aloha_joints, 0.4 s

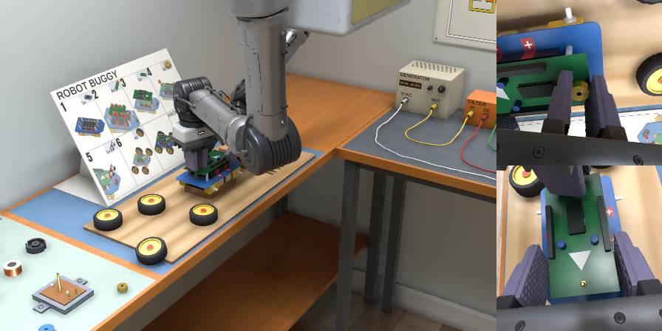R joints 47 34 -111 88 -23 11 -119, 340 -52 941, -1 82 -57, 100 1 0, 63. L joints -4 -6 -26 96 -7 -95 7, 339 39 948, 0 0 -100, 32 95 0, 16. Torso joints 639. Base. Camera -602 1200 1672, 51 -74 -44, -83 -56 -1
[-0.061, -0.102, -0.455, 1.667, -0.117, -1.654, 0.114, 0.18, 0.814, 0.594, -1.932, 1.531, -0.403, 0.193, -2.085, 0.67, 0.639, 0.000, 0.000, 0.000]

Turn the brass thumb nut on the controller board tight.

[0.046, 0.068, -0.665, 1.666, 0.082, -1.659, -0.408, 0.00, 0.814, 0.594, -1.932, 1.531, -0.403, 0.193, -2.085, 0.51, 0.639, 0.000, 0.000, 0.000]
